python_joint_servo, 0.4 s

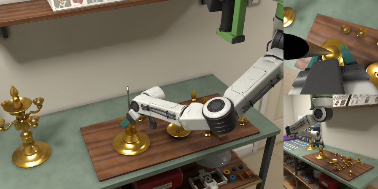R joints -112 68 100 84 -64 -41 -8, 655 506 144, 53 31 -79, 50 -87 0, 64. Torso joints 596. Base. Camera -475 847 1035, 79 -28 -54, -36 -93 -4
arm.servo_j([-1.960, 1.196, 1.743, 1.461, -1.119, -0.709, -0.141])
arm.gripper.move(0.064)
torso.move(0.596)
base.move(0.000, 0.000, 0.000)

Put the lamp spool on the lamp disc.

arm.servo_j([-2.028, 1.200, 1.760, 1.545, -1.094, -0.726, -0.164])
